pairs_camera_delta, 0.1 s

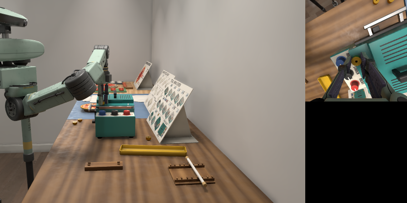R -257 -4 1496, -2 98 20, 29 -18 94, 24. Base. Camera 473, 2 -98 -20

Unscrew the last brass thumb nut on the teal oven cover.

position x=+0 y=+0 z=+1 rotation rx=+0.7 ry=-31.6 rz=-6.4 grip=-5 | base forward=+0 left=+0 turn_left=+0.0
